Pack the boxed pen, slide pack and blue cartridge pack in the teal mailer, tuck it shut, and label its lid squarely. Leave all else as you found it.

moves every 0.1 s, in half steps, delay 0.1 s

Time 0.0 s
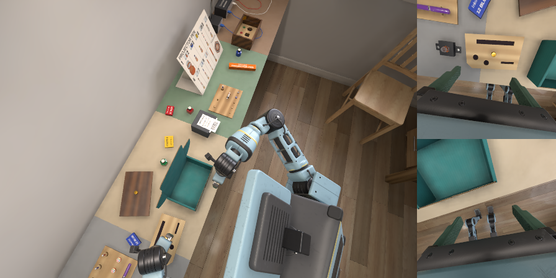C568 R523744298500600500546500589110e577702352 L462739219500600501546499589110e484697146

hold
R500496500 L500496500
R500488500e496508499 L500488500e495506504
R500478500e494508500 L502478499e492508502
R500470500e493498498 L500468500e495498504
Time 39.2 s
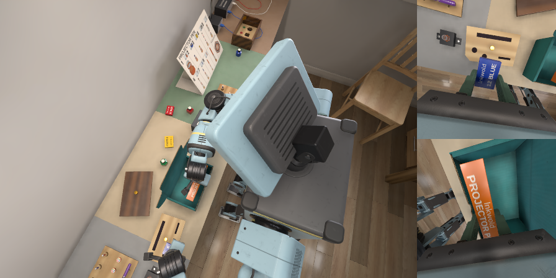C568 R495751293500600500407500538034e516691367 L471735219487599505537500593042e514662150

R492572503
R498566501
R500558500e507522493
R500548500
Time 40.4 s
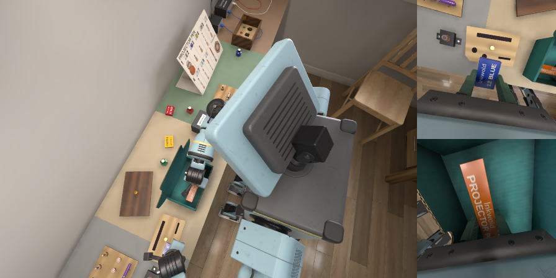C568 R493774294500600500407500538036e519702364 L471735219487599505537500593042e514662150

hold
hold
R500478500 L505504524
R500438500 L511510563
R500410503 L515516593
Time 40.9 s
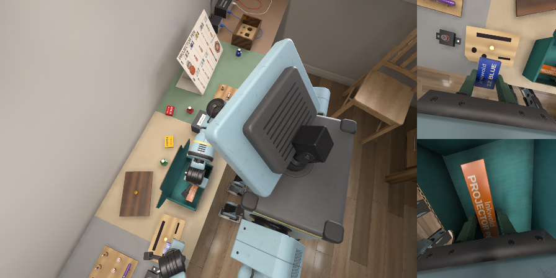C568 R493773294500600500407500538045e519701364 L471735219487599505537500593042e513664151

R501404504 L516518602
R511418519500504500500e491456529 L518516600
R525442549498514501500 L518516600
R536462575498522501500 L518516600e426568589
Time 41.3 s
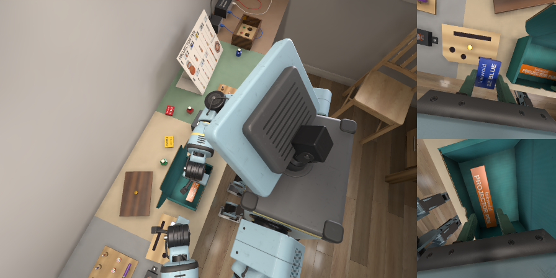C568 R494752295500600500408500539045e516692369 L475739241487599505537500593042e495680163

R542472590498524501500 L518516600e434560596
R546478595498524501500 L518516600501502502500e443556602
R546482595498526501500 L518518600e453554607
R537480594498526504500 L518516600e463548610
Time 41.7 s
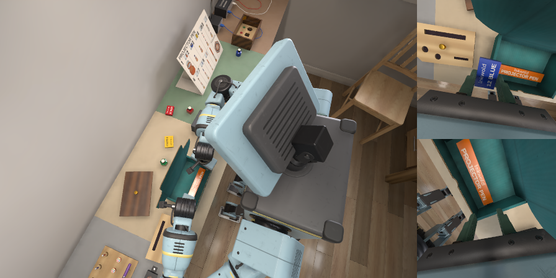C568 R503745314498600499416499554045e525689389 L479743263487599505538500593042e480694184

R527478593498526504500 L519516599e472540609
R515480593498526501500 L515514576
R499480592498526501500 L506504535
R481482590498526501500 L500500507
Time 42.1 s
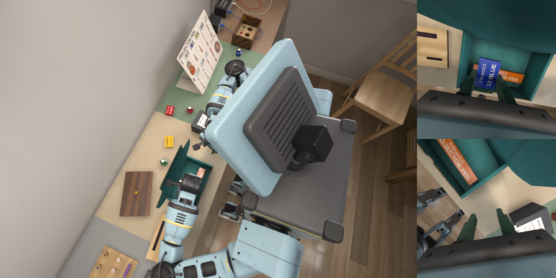C568 R509741332495600498427498568045e540686407 L483746282487599505538500593042e474703206

R464480587498526501500
R449482583500526503500
R440488575498526504500
R431494559498526504500
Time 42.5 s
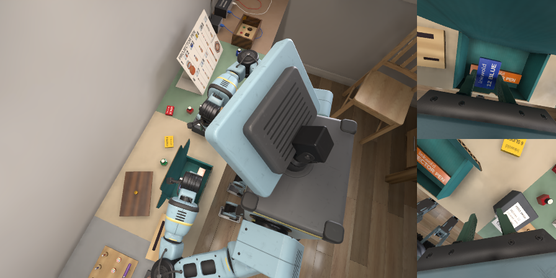C568 R502736354493600498444498583045e552682417 L483746284487599506538500593042e474703207

R426502541497526502500e484494492
R419510521498526504500
R416518503500526503500
R412526484500526503500
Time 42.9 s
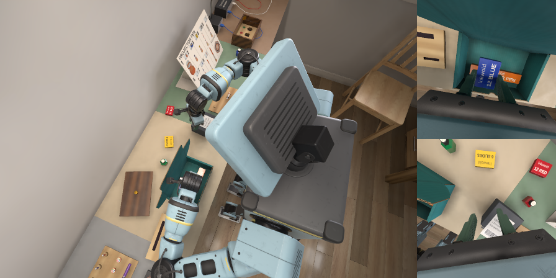C568 R486737364490599497462499592045e550681415 L483746285487599506538500593042e474703207

R407532470498526504500
R407536463498526504500
R412536462498524504500
R431528468499518506500
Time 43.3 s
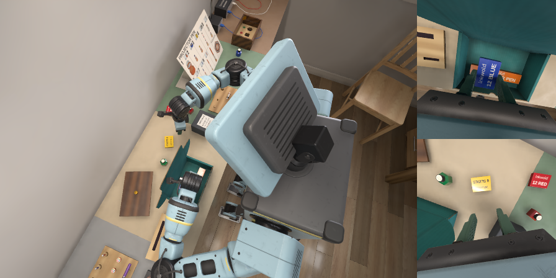C568 R466744359488599498481500598045e536685404 L483746284487599505538500593042e474703207

R464516481500510503500
R487506492501504502500
hold
hold
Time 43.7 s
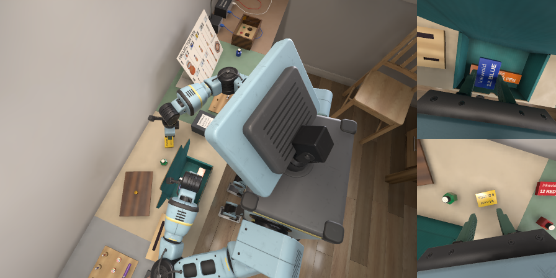C568 R457747355487599499490500599045e529687396 L483746284487599506538500593042e474703207

hold
R490532500498502501540e496508491 L479528498
R480564500498502501540e491524477 L460556499
R479578498500502500540e489534471 L466572500497500500500
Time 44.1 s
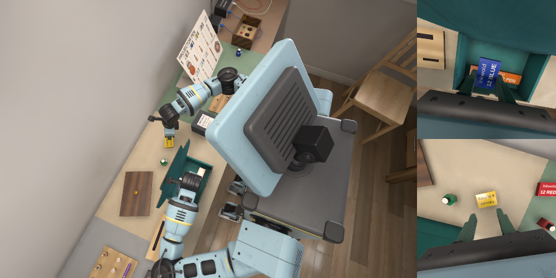C568 R456750355486599499490500600050e529688395 L481748284487599506538500593042e474703206

R479572498500502500540 L482572503
R486562498500502500527 L492566503
R493552500 L496560501
R498546501 L498550501
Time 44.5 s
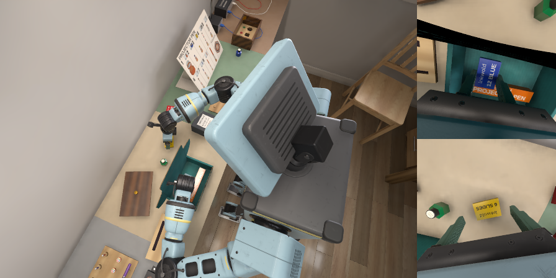C568 R452764354487599499492500600101e527695388 L476762285488599504538501593042e477708206

R499542498 L498538501
R500526500 L500522500
R500512500 L502510499
hold
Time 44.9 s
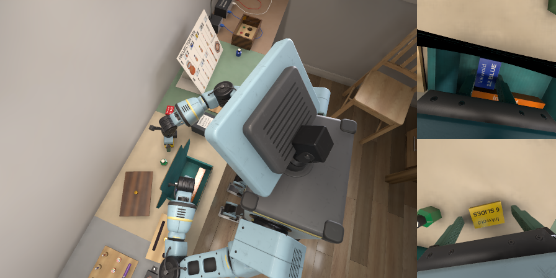C568 R451774354486599499492500600106e527699385 L476772285487599504538501593042e479711206

L500500500
hold
hold
R500504500498500501460 L500500500500500500511
R500508500498500501460
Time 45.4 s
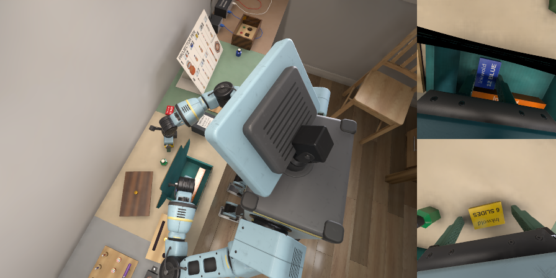C568 R451775354486599499492500600106e527700385 L476773285487599504538501593043e479712206

R500508500500500500460
R500502500500500500469
R500500500
L500494500
